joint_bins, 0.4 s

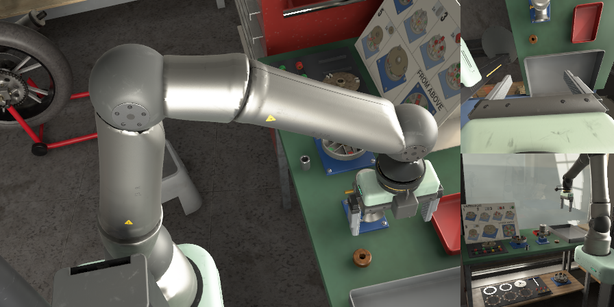R joints 92 9 -3 111 1 60 -96, 3 -425 254, 0 0 -100, 0 -100 0, 110. Torso joints 492. Base. Camera -431 -201 1042, 63 2 -78, -14 -98 -14

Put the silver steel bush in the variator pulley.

128 129 128 127 128 128 128 255 128 129 119 128
